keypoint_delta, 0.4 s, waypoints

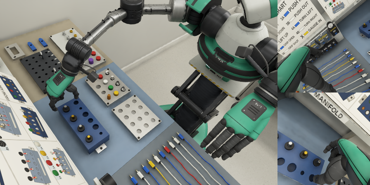R -192 629 387, 4 100 1, -74 4 -67, 48, tips 15 2 124, 15 86 125, 7 43 74, -10 40 66, -21 39 60. L 269 431 208, 0 100 0, 74 0 67, 96, tips 15 12 123, 21 -106 124, 4 -106 125, -13 -107 122, -28 -104 102. Base. Camera 727, 11 80 59, 99 -13 0

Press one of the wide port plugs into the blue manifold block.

R546494530480502483517500517t500517500i500480500m500500500r500500500l499500500 L500500500 B500500500
